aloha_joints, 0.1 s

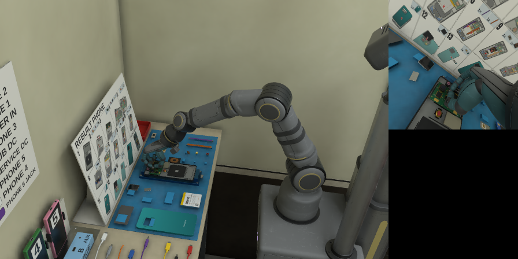R joints -10 22 -25 106 47 24 -40, 551 -52 28, 0 12 -99, 99 -11 -1, 0, tips 14 29 91, 16 46 92, 6 37 55. Torso joints 420. Base. Camera 265 979 928, 12 -81 -57, -99 -16 3
[-0.180, 0.387, -0.437, 1.852, 0.818, 0.414, -0.701, 0.00, 0.014, 0.029, 0.091, 0.016, 0.046, 0.092, 0.006, 0.037, 0.055, 0.420, 0.000, 0.000, 0.000]

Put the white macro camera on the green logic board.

[-0.179, 0.389, -0.435, 1.852, 0.820, 0.413, -0.703, 0.00, 0.015, 0.028, 0.091, 0.016, 0.047, 0.092, 0.006, 0.036, 0.055, 0.420, 0.000, 0.000, 0.000]
